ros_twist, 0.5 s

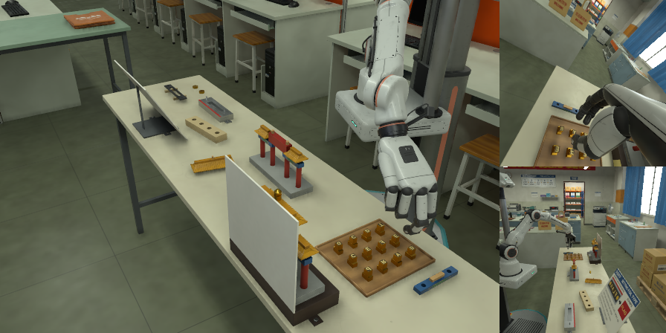R 296 710 121, 0 -1 -100, -7 100 -1, 34, tips 22 39 177, 34 94 178, 8 94 178, -14 57 93, -30 55 84. Base. Camera 788 1483 781, -14 -84 -52, -98 18 -2

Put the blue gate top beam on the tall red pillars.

twist: {linear: {x: -0.079, y: 0.163, z: -0.084}, angular: {x: -0.01, y: 0.00, z: 0.51}}
gripper: {position: 0.034}
thumb: {thumb_x: 0.000, thumb_y: 0.000, thumb_z: 0.000}
index: {index_x: 0.000, index_y: 0.000, index_z: 0.000}
middle: {middle_x: 0.000, middle_y: 0.000, middle_z: 0.000}
ring: {ring_x: 0.000, ring_y: 0.000, ring_z: 0.000}
little: {little_x: 0.000, little_y: 0.000, little_z: 0.000}
cmd_vel: {linear: {x: 0.000, y: 0.000}, angular: {z: 0.000}}
